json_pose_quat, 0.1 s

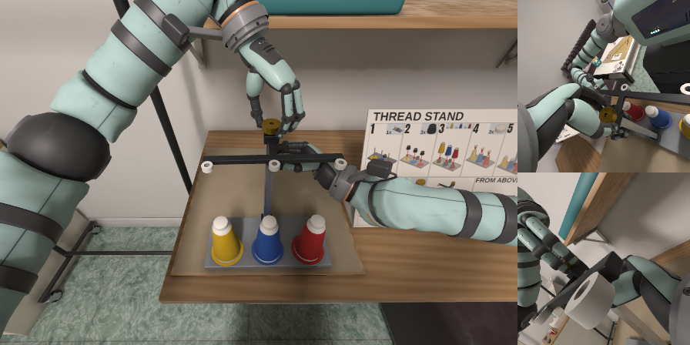R 487 -26 1033, -7 100 5, 100 7 0, 11, tips 13 26 105, 18 50 106, 4 51 106. L 486 -21 1100, 0 0 -100, 55 84 0, 26, tips 12 -20 104, 20 -59 106, 5 -59 105. Base. Head 0 31. Camera 209 -2 1274, 71 0 -71, 0 -100 0
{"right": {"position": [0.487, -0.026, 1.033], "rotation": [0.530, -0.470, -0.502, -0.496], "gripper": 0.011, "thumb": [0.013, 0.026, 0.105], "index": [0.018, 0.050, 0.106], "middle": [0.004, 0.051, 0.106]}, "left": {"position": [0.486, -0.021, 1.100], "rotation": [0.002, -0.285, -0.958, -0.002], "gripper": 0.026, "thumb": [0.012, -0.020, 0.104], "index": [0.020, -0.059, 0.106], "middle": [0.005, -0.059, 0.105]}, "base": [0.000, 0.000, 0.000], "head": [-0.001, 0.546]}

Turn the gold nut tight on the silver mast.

{"right": {"gripper": 0.000, "thumb": [0.015, 0.044, 0.098], "index": [0.017, 0.038, 0.101], "middle": [0.004, 0.047, 0.104]}, "left": {"position": [0.485, -0.020, 1.101], "rotation": [0.003, -0.097, -0.995, -0.002], "gripper": 0.029, "thumb": [0.012, -0.019, 0.104], "index": [0.020, -0.061, 0.106], "middle": [0.005, -0.061, 0.105]}}
